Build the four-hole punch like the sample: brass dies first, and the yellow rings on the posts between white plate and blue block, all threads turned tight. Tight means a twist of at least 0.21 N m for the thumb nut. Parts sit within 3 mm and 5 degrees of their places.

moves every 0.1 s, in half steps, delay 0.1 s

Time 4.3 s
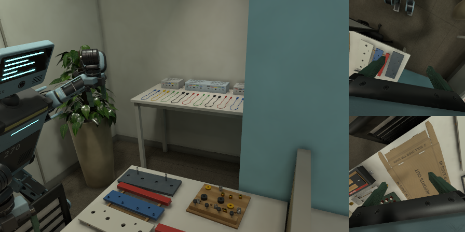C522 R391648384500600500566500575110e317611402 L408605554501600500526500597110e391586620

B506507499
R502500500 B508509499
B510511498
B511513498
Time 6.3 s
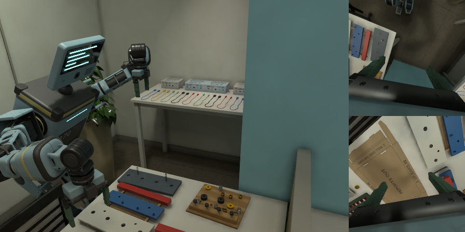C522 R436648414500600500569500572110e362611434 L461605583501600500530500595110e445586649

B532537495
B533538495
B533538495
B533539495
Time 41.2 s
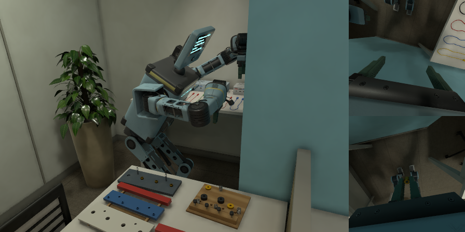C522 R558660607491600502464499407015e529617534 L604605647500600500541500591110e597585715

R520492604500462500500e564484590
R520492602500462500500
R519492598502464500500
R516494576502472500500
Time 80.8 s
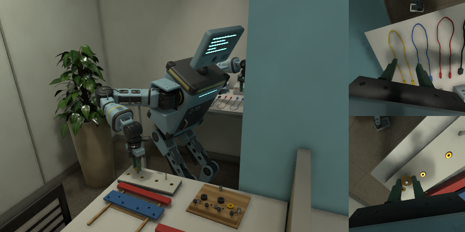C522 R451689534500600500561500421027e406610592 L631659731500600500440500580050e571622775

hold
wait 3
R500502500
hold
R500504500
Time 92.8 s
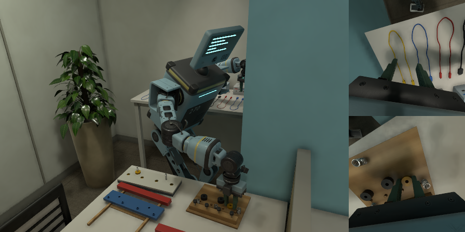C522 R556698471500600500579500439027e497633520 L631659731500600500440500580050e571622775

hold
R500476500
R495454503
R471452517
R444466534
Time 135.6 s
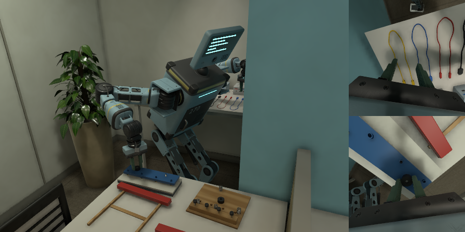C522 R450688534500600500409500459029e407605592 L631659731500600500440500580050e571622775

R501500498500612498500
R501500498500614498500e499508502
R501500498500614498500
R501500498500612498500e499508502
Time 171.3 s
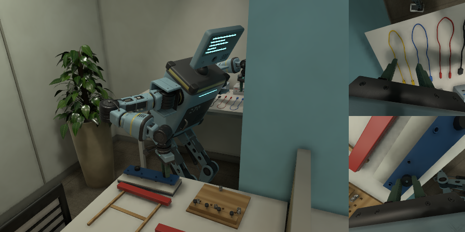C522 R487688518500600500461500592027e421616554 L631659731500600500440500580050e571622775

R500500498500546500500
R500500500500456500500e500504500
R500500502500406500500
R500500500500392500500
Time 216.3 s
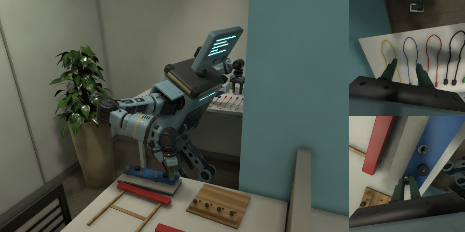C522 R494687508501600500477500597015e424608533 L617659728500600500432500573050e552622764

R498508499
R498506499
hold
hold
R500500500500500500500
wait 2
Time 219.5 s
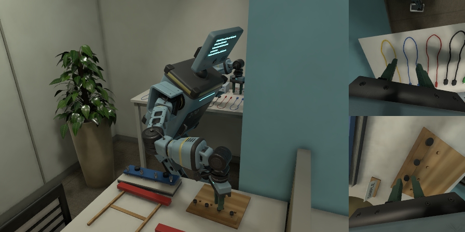C522 R541686458499600501477499597025e478632502 L617659728500600500432500573050e552622764

hold
R500508498
R500518498
R500522500
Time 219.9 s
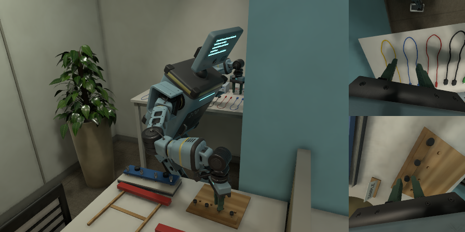C522 R541687458500600500477500597025e478632502 L617659728500600500432500573050e552622764

R500518500
R500510500
R500504500
hold
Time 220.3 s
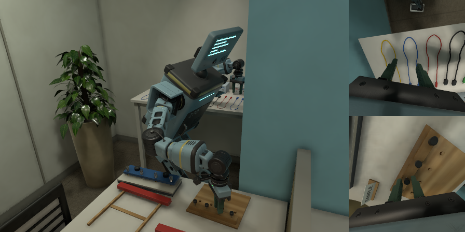C522 R541690458500600500476500597025e478634502 L617659728500600500432500573050e552622764

R500500500500500500482
hold
hold
hold
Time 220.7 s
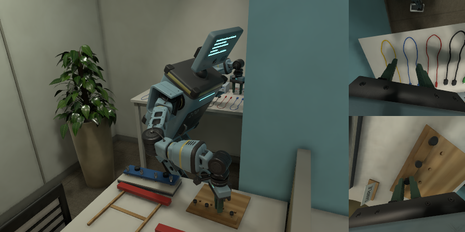C522 R541690458500600500476500597015e478634502 L617659728500600500432500573050e552622764

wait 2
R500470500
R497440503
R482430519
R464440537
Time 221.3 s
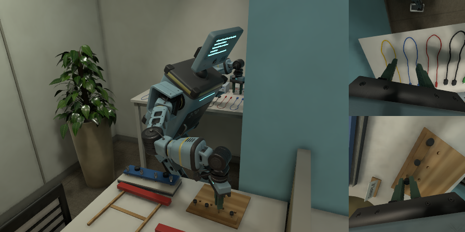C522 R541686458500600500477500597015e477632502 L617659728500600500432500573050e552622764

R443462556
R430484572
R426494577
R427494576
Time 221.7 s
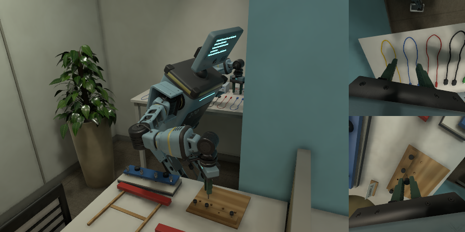C522 R530675469500600499477501597016e461627506 L617659728500600500432500573050e552622764

R426494577
R426494577
R426496577
R426496577
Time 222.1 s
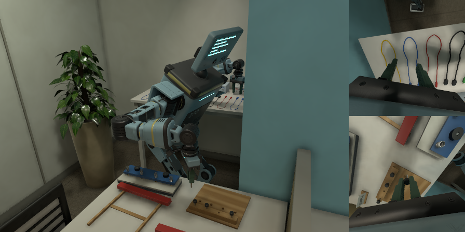C522 R514673486500600499477501597015e442620515 L617659728500600500432500573050e552622764

R426496577e428462570
R431498574
R447504555
R465508537
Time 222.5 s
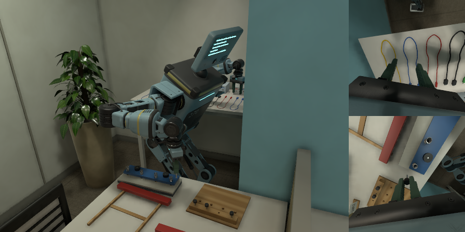C522 R500672501500600500477500597015e426611531 L617659728500600500432500573050e552622764

R486504518
R495502505
hold
R500500498
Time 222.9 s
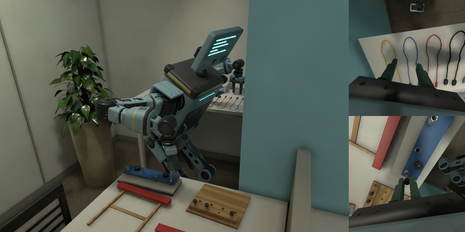C522 R493673508500600500476500597015e422608536 L617659728500600500432500573050e552622764

hold
hold
R502502500
R501508498
R501510498
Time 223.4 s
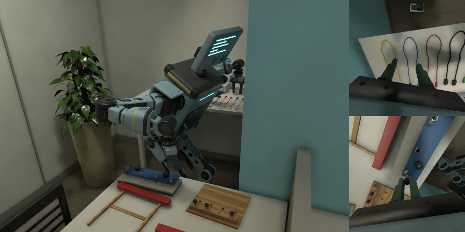C522 R493673508500600500476500597015e422608536 L617659728500600500432500573050e552622764

R500510498
R500510500
R500510500
R500510500
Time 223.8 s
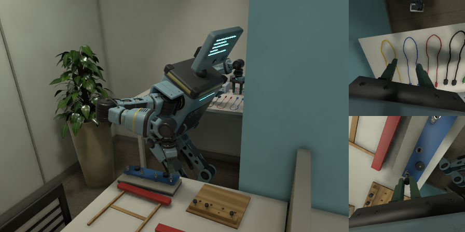C522 R494676507500600500477500597015e422608536 L617659728500600500432500573050e552622764

R500512500
R500512500
R500510500
R500510500
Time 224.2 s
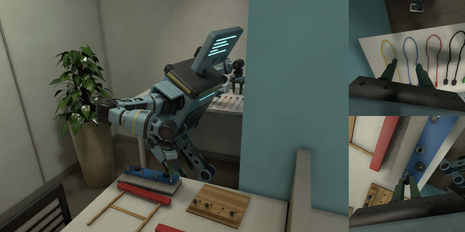C522 R493678507500600500477500597015e423608535 L617659728500600500432500573050e552622764

R500510500
R500510500
R500510500
R500510500
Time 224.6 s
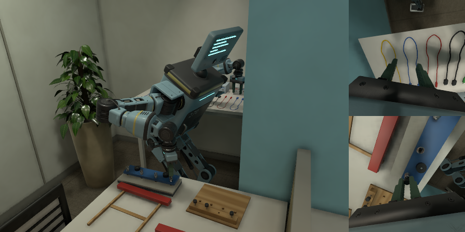C522 R493680507500600500477500597015e423608535 L617659728500600500432500573050e552622764

R500510500
R500510500
R500510500
R500508500
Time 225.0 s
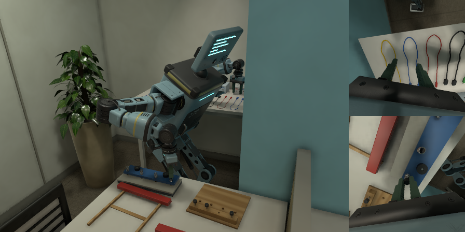C522 R493683507500600500477500597015e423608534 L617659728500600500432500573050e552622764

R500506500
R500500500
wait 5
R500500500500500500510
hold
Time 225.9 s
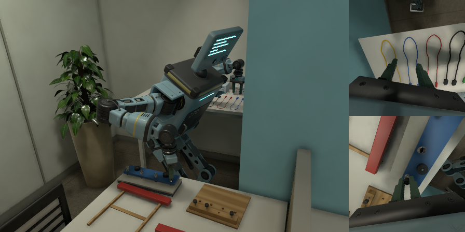C522 R493683507500600500477500597015e424608534 L617659728500600500432500573050e552622764

hold
hold
R500496500
R500476500
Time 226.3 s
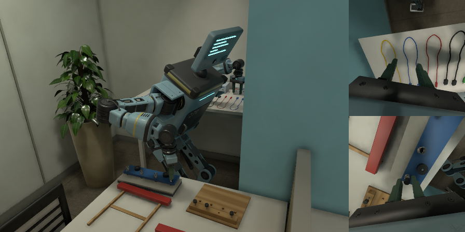C522 R493683507500600500477500597025e424608534 L617659728500600500432500573050e552622764

R505460497
R527470475
R552490451
R569502435
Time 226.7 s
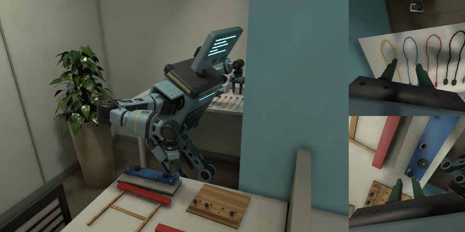C522 R497677504500600500477500597025e425609533 L617659728500600500432500573050e552622764

R574502429
R574500429
R574500431
R576502429
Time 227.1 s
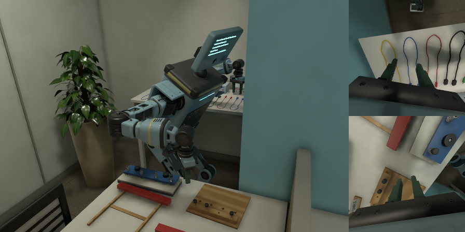C522 R513677488500600501477499597025e439618517 L617659728500600500432500573050e552622764

R576502429
R576500429e587530461
R574500429e591520466
R576498429
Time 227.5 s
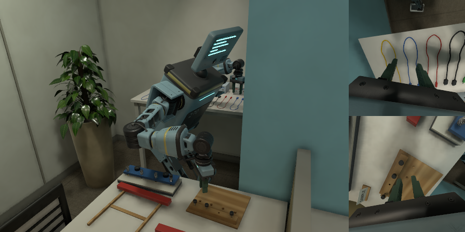C522 R530678473500600501477499597025e458627507 L617659728500600500432500573050e552622764

R574500429
R573502427
R570502432
R554506448
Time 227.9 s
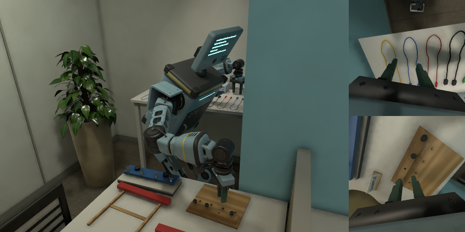C522 R547678457499600501477499597025e481631502 L617659728500600500432500573050e552622764

R533510466
R512506483
R503500493
hold
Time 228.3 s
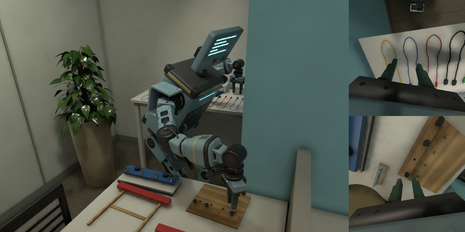C522 R553679452499600501476499597025e494631501 L617659728500600500432500573050e552622765

hold
R500512500
R500526500
R500536500
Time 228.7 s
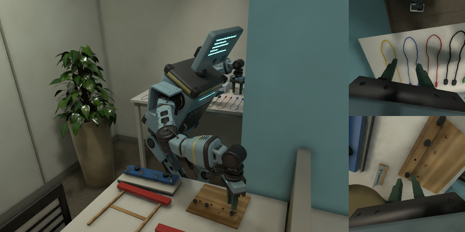C522 R553680451499600500476500597025e494631501 L617659728500600500432500573050e552622765

R502538500
R500536500
R500528500
R500516500
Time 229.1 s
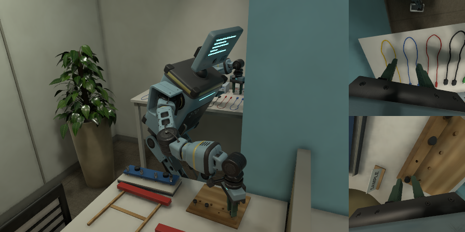C522 R553688451499600500476500597025e494634502 L617659728500600500432500573050e552622764

hold
hold
R500498500500500498482
hold
R498500500
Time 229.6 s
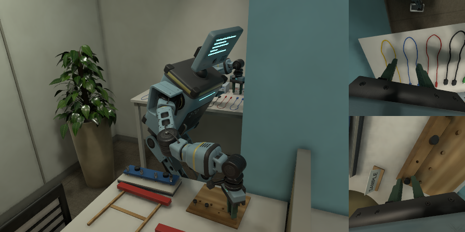C522 R553690451500600500476500597018e494635502 L617659728500600500432500573050e552622765

hold
hold
hold
R500470500
R500438500
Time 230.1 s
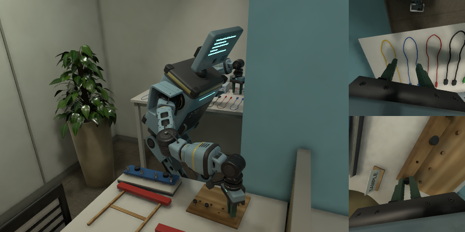C522 R553690451500600500476500597015e494635502 L617659728500600500432500573050e552622765

R497414503
R488410511
R462424529
R435444548
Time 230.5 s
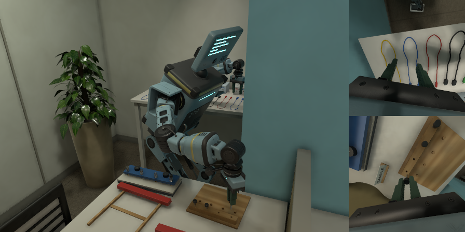C522 R552673452500600500476501597015e492629501 L617659728500600500432500573050e552622765

R420460560
R417470565
R415474567
R415474567
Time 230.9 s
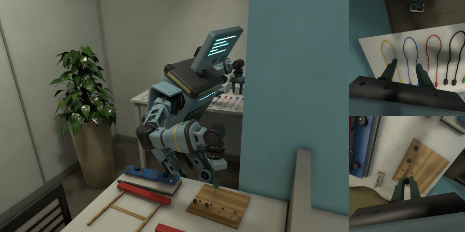C522 R536663464501600499477501597015e470626503 L617659728500600500432500573050e552622764

R415474567502500501500
R415474567
R415474567
R415474565
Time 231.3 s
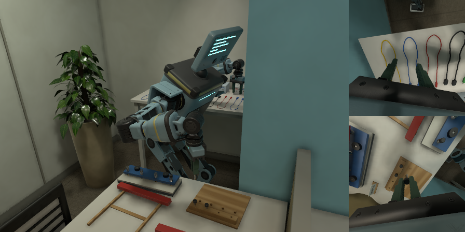C522 R518657479500600499476501597015e449621511 L617659728500600500432500573050e552622764

R415474565e415472565
R420476564e423484567
R438482549e443488556
R456488533
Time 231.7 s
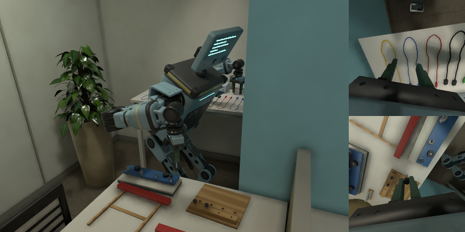C522 R499651493500600499477501597015e431615525 L617659728500600500432500573050e552622764

R479494517
hold
R500500500
hold
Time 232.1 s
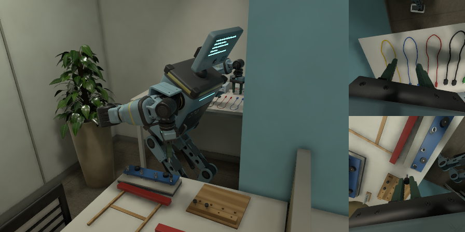C522 R494650498500600500476500597015e426613531 L617659728500600500432500573050e552622764

B499501499
B494505492
B485513479
B477521468
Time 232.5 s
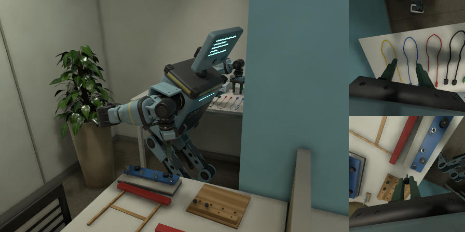C522 R492650499500600500477500597015e424613533 L618659728500600501432500574050e553622765

B475523465
B479519472
B489510485
hold
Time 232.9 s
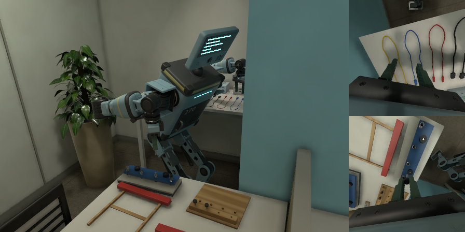C522 R476649516500600499487501599015e412613555 L623659732500600500440500580050e562622774

hold
hold
hold
hold
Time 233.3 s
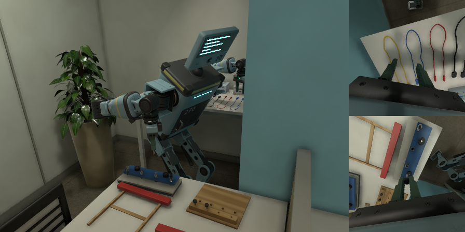C522 R476650515500600500487500599015e412613556 L623659731500600500440500580050e563622775

hold
hold
hold
R500520500
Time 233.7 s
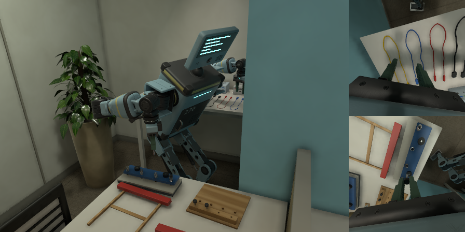C522 R476650516500600500487500599015e412613556 L623659731500600500440500580050e563622775

R500546500
R500576500
R500594498
R498582499
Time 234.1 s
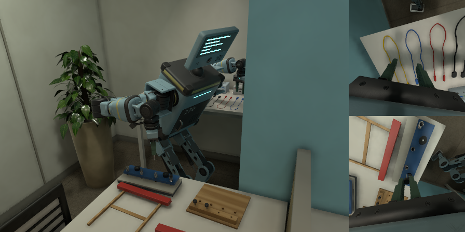C522 R476659516500600500487500599015e411612558 L623659731500600500440500580050e563622775

R498556500
R500528500e498508500
Re501508498
hold
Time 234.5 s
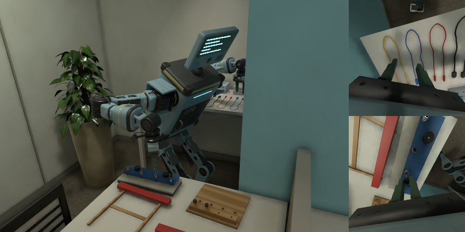C522 R475673516500600500487500599015e410612558 L623659731500600500440500580050e563622775

hold
R500500500
R500506500
R500510500
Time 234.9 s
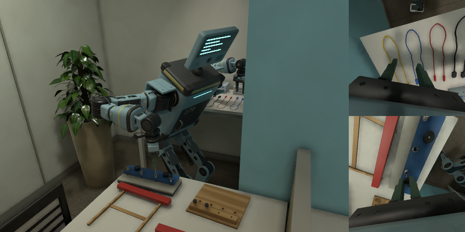C522 R475673516500600500487500599015e410612558 L623659731500600500440500580050e563622775

R500510500
R500510500
R500512500
R500512500
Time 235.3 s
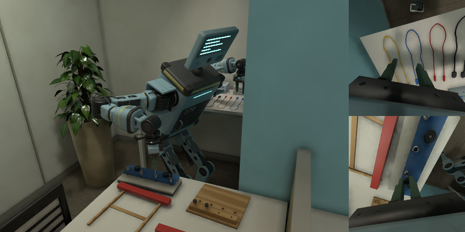C522 R475675516500600500487500599015e411612558 L623659731500600500440500580050e563622775

R500510500
R500510500
R500510500
R500510500
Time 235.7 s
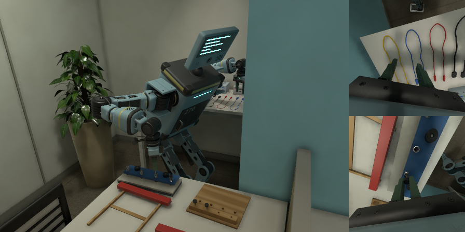C522 R475678516500600500487500599015e411612558 L623659731500600500440500580050e563622775

R500510500
R500510500
R500510500
R500510500
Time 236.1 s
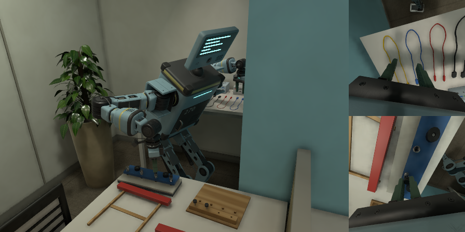C522 R475680516500600500487500599015e411612557 L623659731500600500440500580050e563622775

R500512500
R500512500
R500510500
R500508500
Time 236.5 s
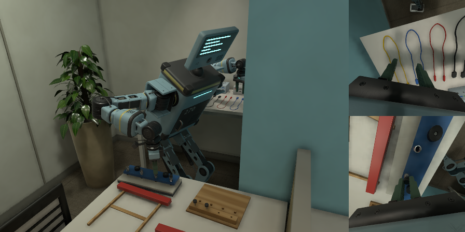C522 R475682516500600500487500599015e411612557 L623659731500600500440500580050e563622775

R500508500
hold
hold
R500502500500500500510
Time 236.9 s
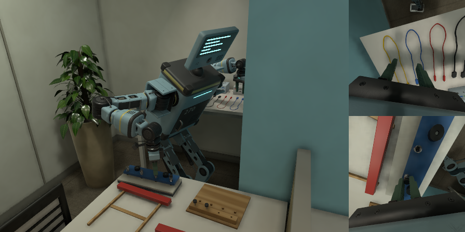C522 R475683516500600500487500599015e411612557 L623659731500600500440500580050e563622775

hold
hold
hold
R500496500
R500478500
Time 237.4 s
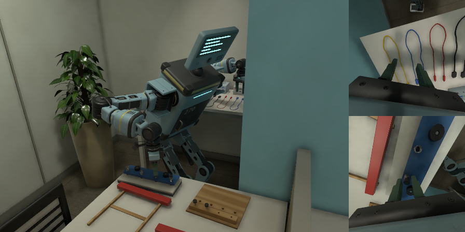C522 R475684516500600500487500599025e411612557 L623659731500600500440500580050e563622775

R503460497
R525468476
R554486448
R572498432
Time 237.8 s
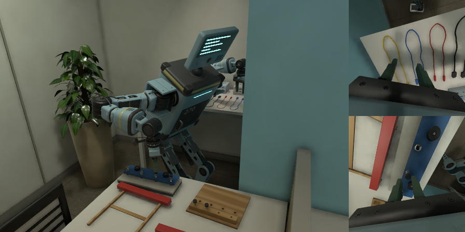C522 R477678514500600500487500599025e412613555 L623659731500600500440500580050e563622775

R579498426
R581500426
R581504426
R581510426e587532441
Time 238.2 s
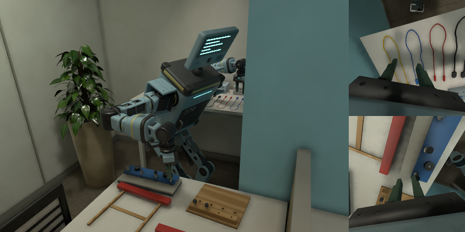C522 R494677498500600500487500599025e428621538 L623659731500600500440500580050e563622775

R581512424e593526448
R579514424e600522452
R579518426e603520459
R579518424e609516466
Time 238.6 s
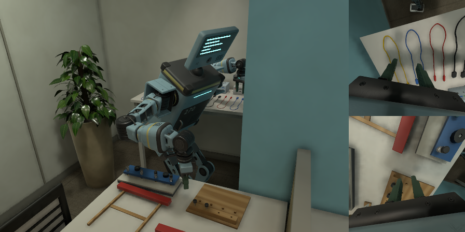C522 R512680481500600501487499599025e448627525 L623659731500600500440500580050e563622775

R575516427
R559518443
R538518462
R518512479
